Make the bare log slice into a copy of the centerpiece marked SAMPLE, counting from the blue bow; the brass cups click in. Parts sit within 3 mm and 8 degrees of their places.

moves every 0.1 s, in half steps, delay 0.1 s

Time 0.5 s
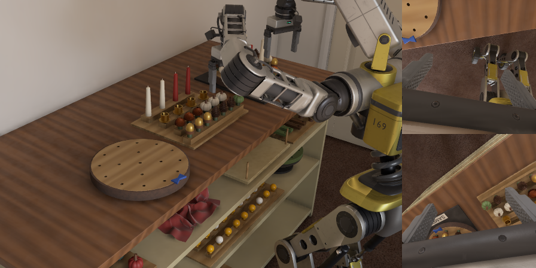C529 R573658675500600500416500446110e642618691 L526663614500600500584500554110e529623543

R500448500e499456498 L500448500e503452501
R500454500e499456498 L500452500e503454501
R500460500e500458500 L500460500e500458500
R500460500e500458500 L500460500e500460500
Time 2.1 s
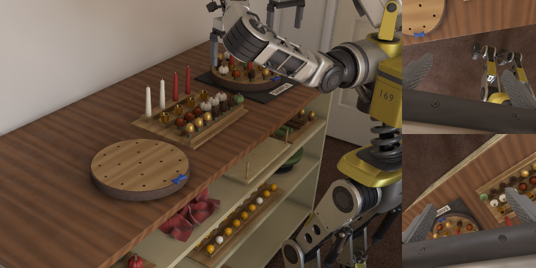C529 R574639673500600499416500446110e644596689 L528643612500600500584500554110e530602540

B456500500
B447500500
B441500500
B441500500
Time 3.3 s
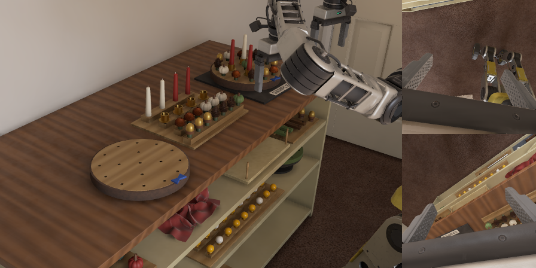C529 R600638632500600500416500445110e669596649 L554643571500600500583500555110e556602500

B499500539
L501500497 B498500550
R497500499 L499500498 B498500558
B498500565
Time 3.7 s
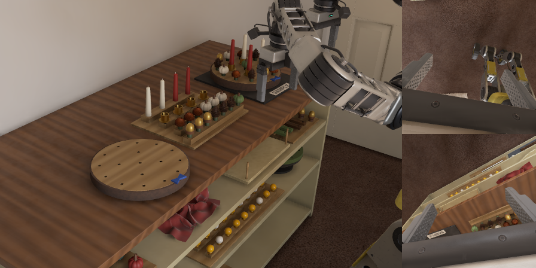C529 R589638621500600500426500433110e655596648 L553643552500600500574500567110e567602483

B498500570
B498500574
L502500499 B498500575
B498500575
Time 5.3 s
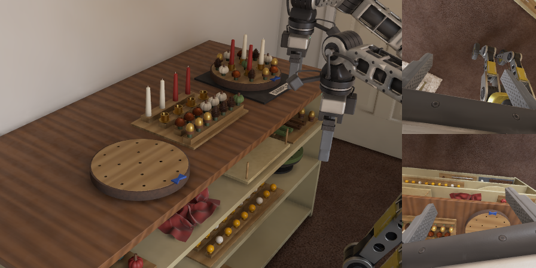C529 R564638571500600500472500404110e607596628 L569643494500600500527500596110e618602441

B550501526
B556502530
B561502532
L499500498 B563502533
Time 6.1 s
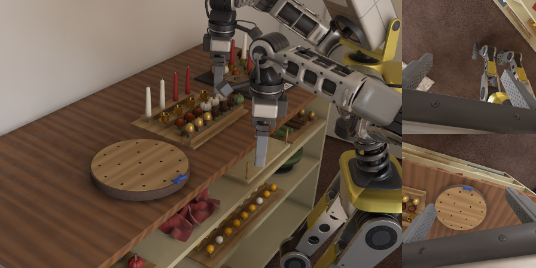C529 R513638561500600500490500400110e547596626 L532643487500600500509500600110e591602444

B541501521
B531501516
B519500510
L503500501
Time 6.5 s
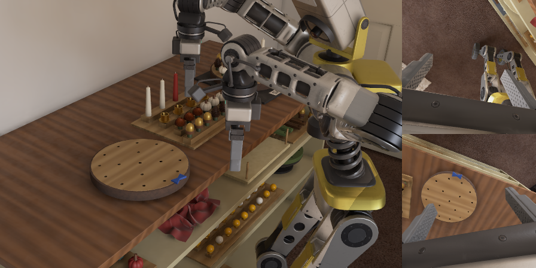C529 R495639556501600500497500400110e522596622 L519643483500600500503500600110e579602444

hold
hold
hold
hold
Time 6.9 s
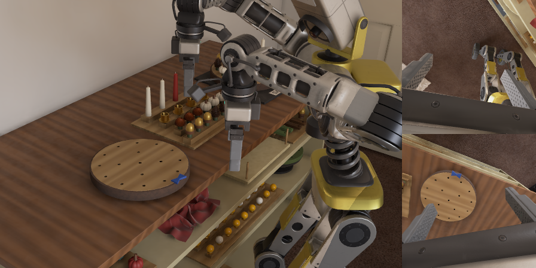C529 R496638556500600500497500400110e522596622 L520643483500600500503500600110e580602444

hold
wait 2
R497500499
R495502498497500502500
R491504496495500503500
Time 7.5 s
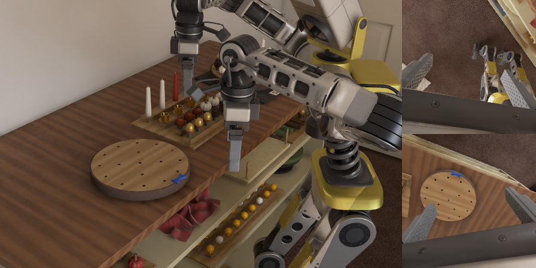C529 R496638556500600500497500400110e522596622 L520643483500600500503500600110e579602444

R484504493491500505500
R478506490488502507500
R473508490486502508500
R468508488483502510500
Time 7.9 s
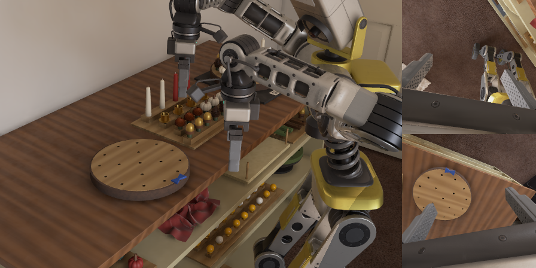C529 R493639555497600493496493400110e521597624 L520643483500600500503500600110e579602444

R462506485480502514500
R457506485478500515500
R453504485477500516500
R446502487473502518500
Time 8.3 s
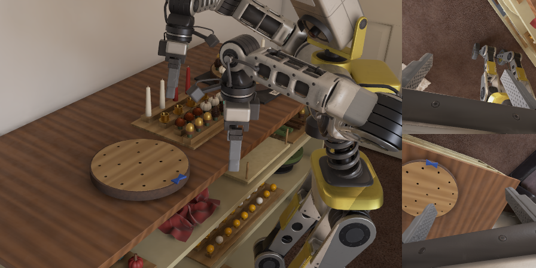C529 R485641551488597479497478402110e520601628 L520643483500600500503500600110e579602444

R443498484471502521500
R439494486470502524500
R437490490468502525500
R437488494467500528500
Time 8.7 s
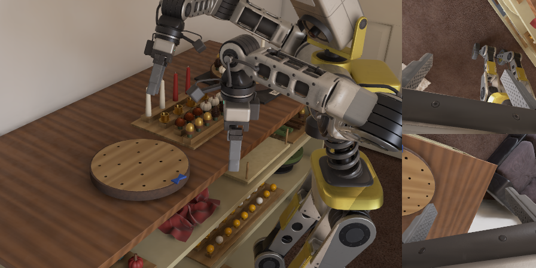C529 R472640548473587459500458409110e518606634 L520643483500600500503500600110e579602444

R436482497467500530500
R436476502466500533500
R440470509465500536500
R444466515464500539500e508534546
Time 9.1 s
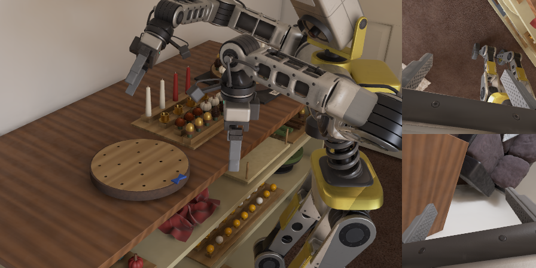C529 R456636547454562437514435425110e517616644 L520643483500600500503500600110e579602444

R451462523465498540500
R458458528466496542500
R469456534467496544500
R482454540468496546500e516544544
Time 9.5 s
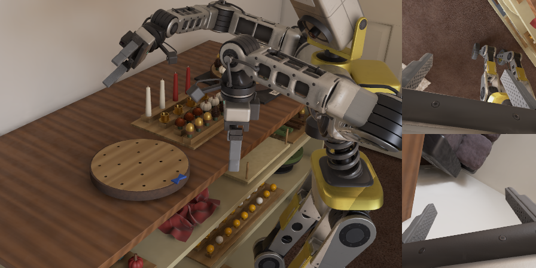C529 R447628552442532425534426442110e519623652 L520643483500600500503500600110e579602444

R496454546469494547500e522540547
R513456550471492551500e523538544
R527460556474492552500
R542462561478490554500
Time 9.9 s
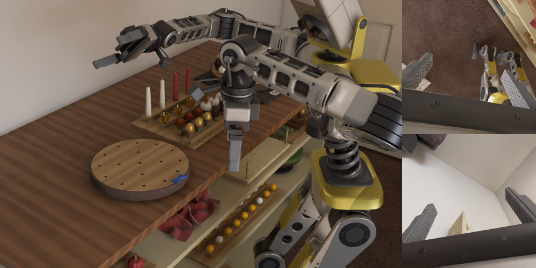C529 R445619562441492420562432461110e523632662 L520643483500600500503500600110e579602444

R555462577483492560500
R567458598495496572500e553528557
R569460613510506579500e561520559
R562468614527516579500e572500562
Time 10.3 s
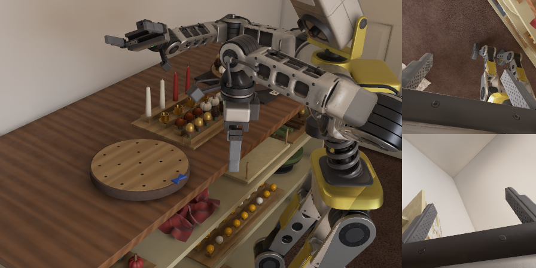C529 R457610579458459419589465471110e532640673 L520643483500600500503500600110e579602444

R556476611538522575500e573490555
R553488606547524570500e580488551
R552502599553524564500e580486544
R550516596557524560500e581488537
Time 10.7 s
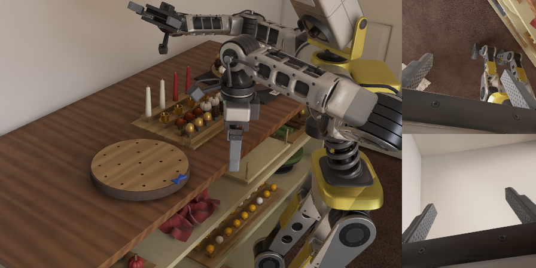C529 R470605604470460413587527458110e548639686 L520643483500600500503500600110e579602444

R547530595561524555500e585486532
R542540598565524546500e588484526
R539544602567526538500e586484522
R536552608571526531500e585488516
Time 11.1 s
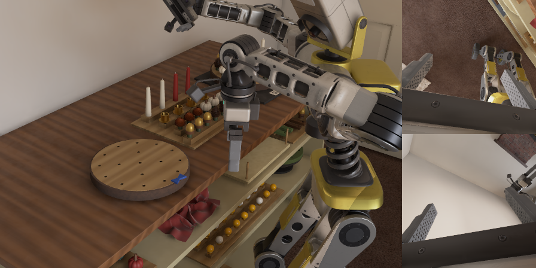C529 R480611625465489407557576469110e567636694 L520643483500600500503500600110e579602444

R538554616571526524500
R539552625569526516500
R543550632569528509500
R546546642567532505500
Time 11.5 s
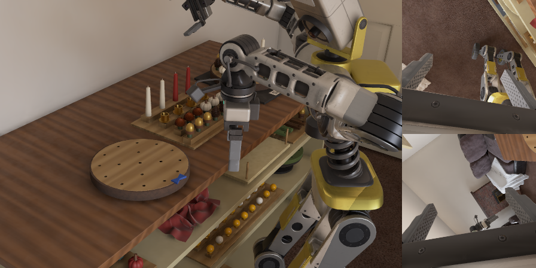C529 R488623651446527421537593506110e586633696 L520643483500600500503500600110e579602444

R554542651565532502500
R563536660564534496500
R573530665561534493500
R585524666559534490500
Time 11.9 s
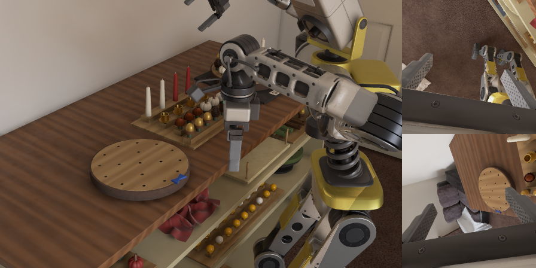C529 R500632685429557458542581541110e603631694 L520643483500600500503500600110e579602444

R598518661555532487500e562490476
R608514650550530483500e557494475
R616510636546530481500e551494476
R621504620540528477500e550492471
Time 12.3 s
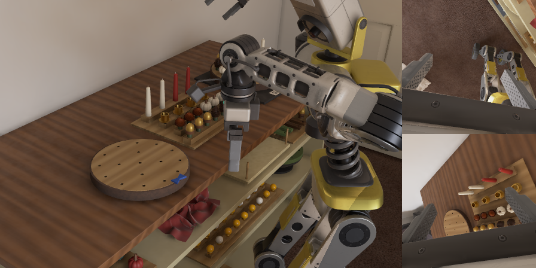C529 R521637720431572503560555558110e617629689 L520643483500600500503500600110e579602444

R622502601536526478500e544492473
R620498586530524476500e540494473
R614494571524522477500e531492478
R606494557520520479500e528498480
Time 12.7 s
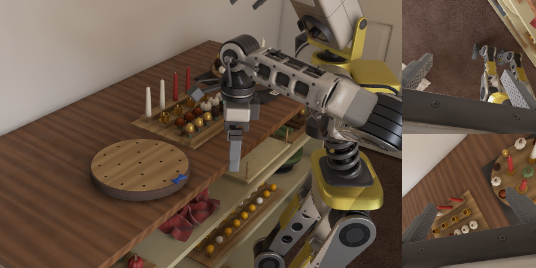C529 R548637744447577536578527556110e627628684 L520643483500600500503500600110e579602444

R595494545517516481500e524500482
R584494535513514483500e523494480
R570496527510512485500e520498482
R554496518509510488500e514498488
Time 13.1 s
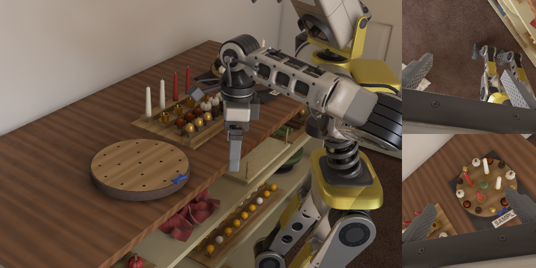C529 R569636755464577552588509548110e633627679 L520643483500600500503500600110e579602444

R539496512507508492500e508496493
R525498507e506500494
R511498503501502497500
hold
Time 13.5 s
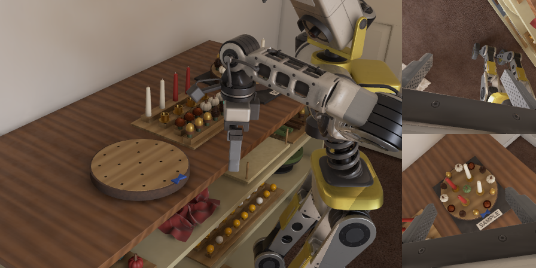C529 R579635758472577558590501543110e635627677 L520643483500600500503500600110e579602444

hold
hold
R478510482500492500460
R455522461499482498460
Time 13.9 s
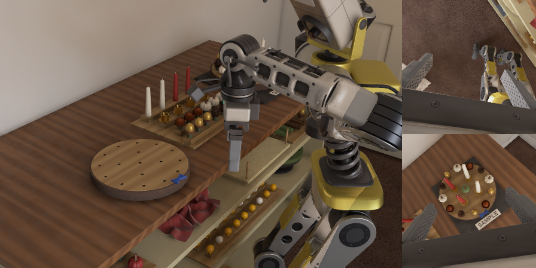C529 R579635758473577558591500542110e635626677 L520643483500600500503500600110e579602444

R437530446498476497460
R428536438497472495476
R425538432497470495500
R424538431497468495500e493516508
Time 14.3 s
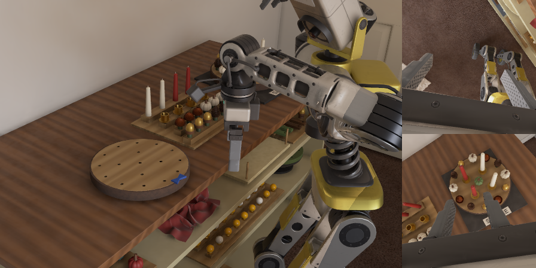C529 R567641747466578552582498557046e636629677 L520643483500600500503500600110e579602444

R426538430497468495500e492514509
R429538428497468495500e492512509
R431540427497468495500e486508512
R432540426497470495500e481504515
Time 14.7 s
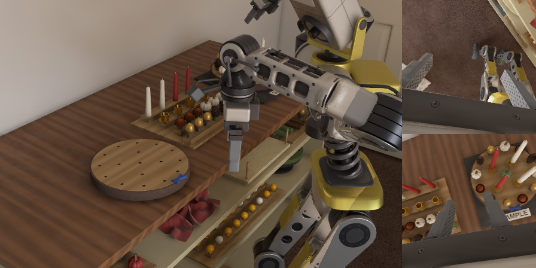C529 R551649731458580542566496575046e634631679 L520643483500600500503500600110e579602444

R433538423497470495500e480506518
R435538422497468495500
R438538420497468495500
R440540419497468495500
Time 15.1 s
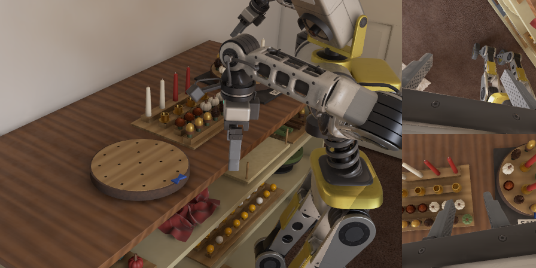C529 R536658714453583530546495588046e630632682 L520643483500600500503500600110e579601444

R441538416497468495500
R443538415497470495500e458502526
R445538416498470497500e455504526
R447538415498468497500e446504526
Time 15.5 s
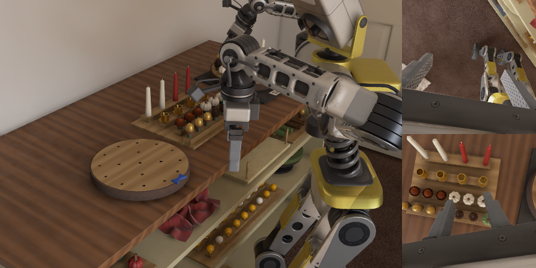C529 R522668693451586515521495598046e619632689 L520643483500600500503500600110e579602444

R449538414497468495500e440502527
R452538412497468495500e436502525
R454538411497470495500e428502523
R456538410497470495500e422508521
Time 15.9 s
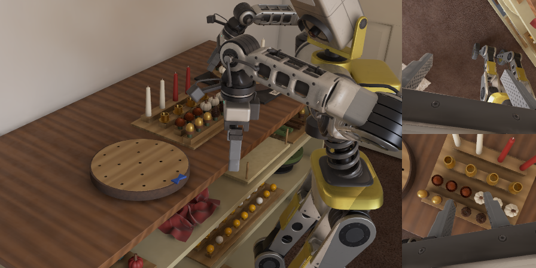C529 R512675676452588503500496600046e608632693 L520643483500600500503500600110e579602444

R458538409497470495500
R459536408498470497500
R461538407497470495500
R464536412497470495500
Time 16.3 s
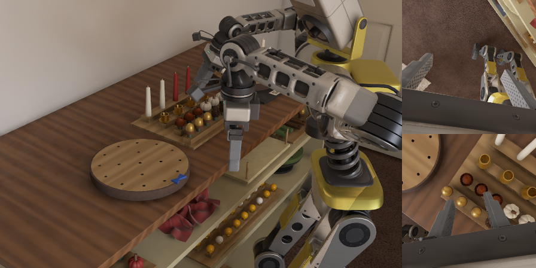C529 R503684655456589491477498597046e589634696 L520643483500600500503500600110e579602444

R470530427498476497500
R479520447499482498500
R490510471499490498500
hold
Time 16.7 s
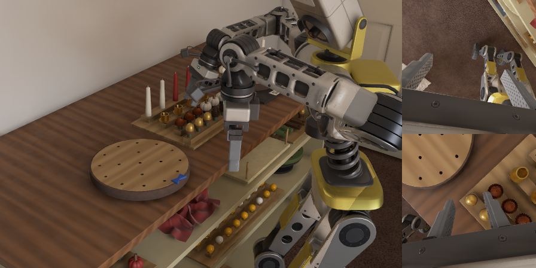C529 R496691638462591482458500591046e572638695 L520643483500600500503500600110e579602444

R500500500
hold
R501504502
R502526503
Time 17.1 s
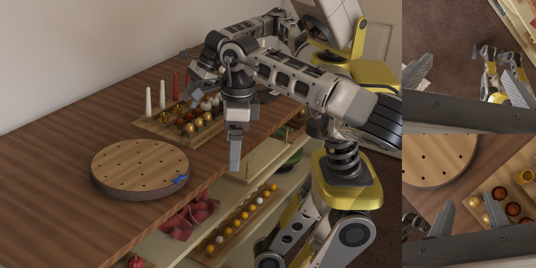C529 R496691638462591482458501591046e572638695 L520643483500600500503500600110e579602444

R505550504
R505558504
R503550505501502502500
R502530503
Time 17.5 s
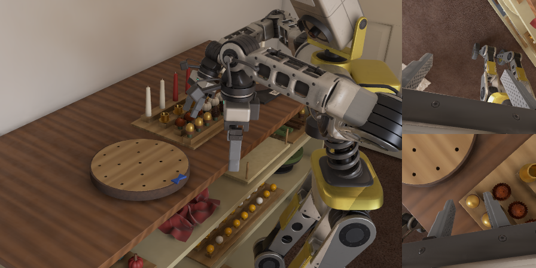C529 R497701639462591482458500591046e572640695 L520643483500600500503500600110e579602444

hold
hold
hold
R500516500
R500536500
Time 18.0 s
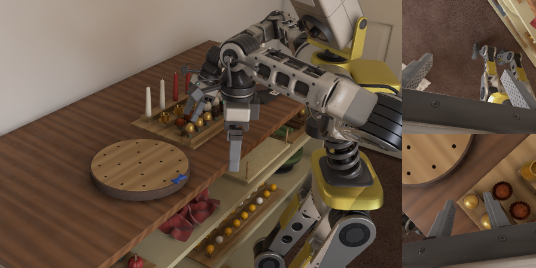C529 R497703639461590482459500591046e572640695 L520643483500600500503500600110e579602444

R499546498
R500548500
R501544502499500498500
R502536499e490502499
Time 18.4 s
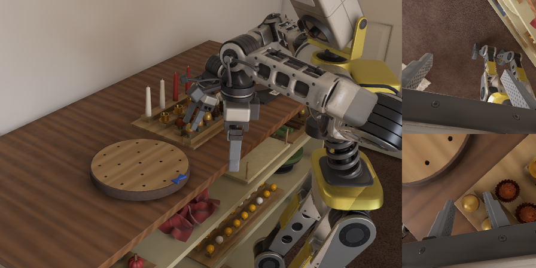C529 R497713639461591483459500591046e570643695 L520643483500600500503500600110e579602444

R500524500
R498510501
R500504500
hold
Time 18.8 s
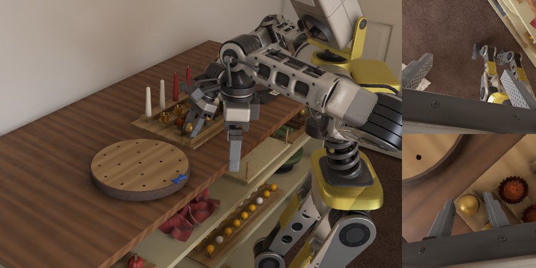C529 R497718639462591482458501591046e569644694 L520643483500600500503500600110e579602444

hold
R500500500500500500460
R500500500500500500460
R500500500500500500460
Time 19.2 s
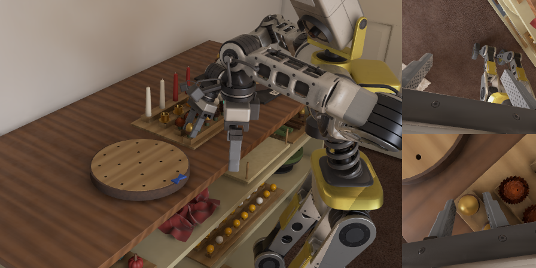C529 R497718639462591482458501591031e569644694 L520643483500600500503500600110e579602444

R500500500500500500490
R500500500500500500490
R500500500500500500490
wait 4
R499468498
R493438495
R467432482
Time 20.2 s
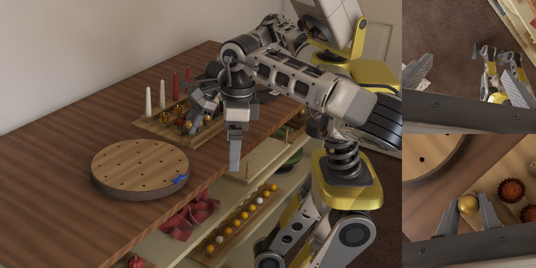C529 R497714639462591482459500591030e569643694 L520643483500600500503500600110e579602444

R437444469
R416468458
R408488451500498500500
R402496450
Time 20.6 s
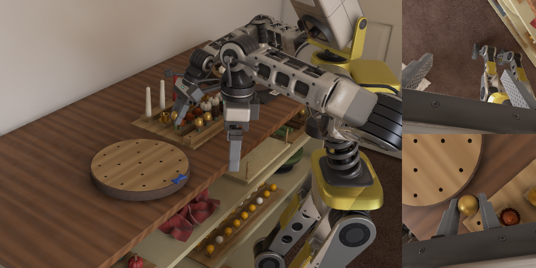C529 R483704631462591482458501591030e558643691 L520643483500600500503500600110e579602444

R401498448e409508446
R402498450
R402498450
R402498450
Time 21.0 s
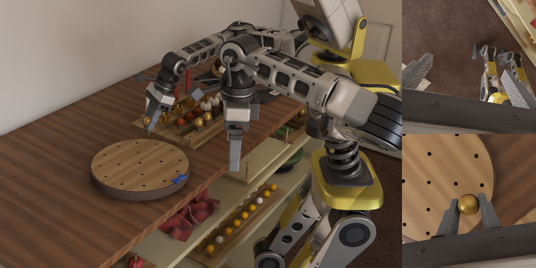C529 R459703618463591481458501591030e534647674 L520643483500600500503500600110e579602444

R402498450
R403498451
R407498454501498502500
R426498464
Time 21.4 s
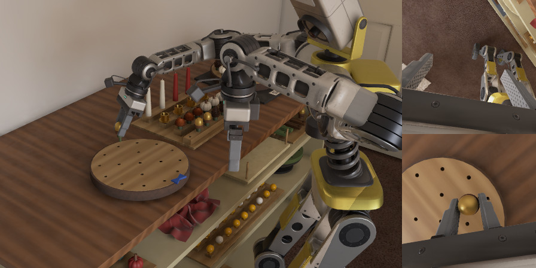C529 R440703608463591481457501590030e523648660 L520643483500600500503500600110e579602444

R449498476
R473498490
hold
hold
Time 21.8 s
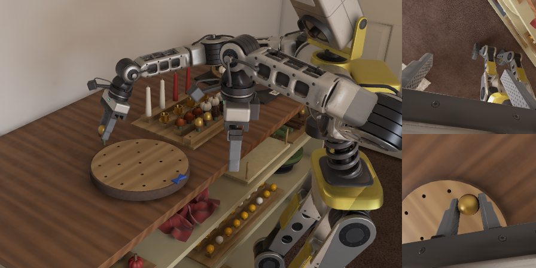C529 R431703603463591481457501590030e516647645 L520643483500600500503500600110e579602444

hold
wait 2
R501502502
hold
hold
